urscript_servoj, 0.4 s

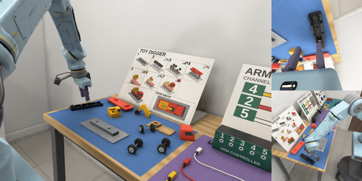R joints -38 49 0 90 -25 42 55, 545 345 68, 18 -5 -98, 27 96 0, 44. Torso joints 505. Camera 27 -361 372, 75 59 -30, 64 -77 7
servoj([-0.6706, 0.8539, -0.0044, 1.5654, -0.4439, 0.7322, 0.9537])
rq_move(99)
set_torso([0.505])

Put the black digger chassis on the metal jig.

servoj([-0.7006, 0.9382, -0.0239, 1.4568, -0.4454, 0.7503, 0.9804])
